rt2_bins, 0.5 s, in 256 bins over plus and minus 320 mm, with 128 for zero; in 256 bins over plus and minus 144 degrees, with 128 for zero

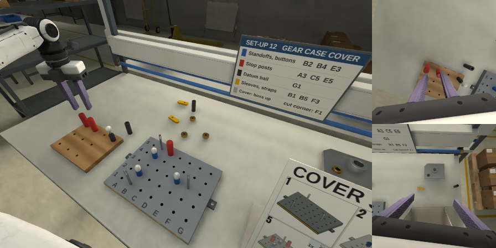R 438 -334 309, 28 -9 -95, -31 -95 0, 128. L 475 592 131, 0 -1 -100, 36 -93 1, 40. Base. Camera 148 31 499, 69 27 -67, 37 -93 0

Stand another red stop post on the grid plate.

0 128 128 128 128 128 128 0 127 138 118 128 128 128 176 128 128 128
